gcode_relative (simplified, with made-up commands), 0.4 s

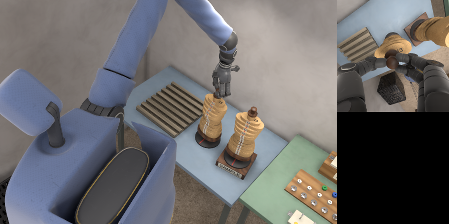R -168 -914 375, 0 -1 -100, -67 74 -1, 17, tips 0 -24 158, 15 16 159, -15 15 159. Base. Camera -451 440 1645, 26 -63 -73, -90 -44 7

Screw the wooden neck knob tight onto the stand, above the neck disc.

G91 G1 X1.0 Y0.2 Z0.0 A0.1 B-0.1 C-45.6 S2.6
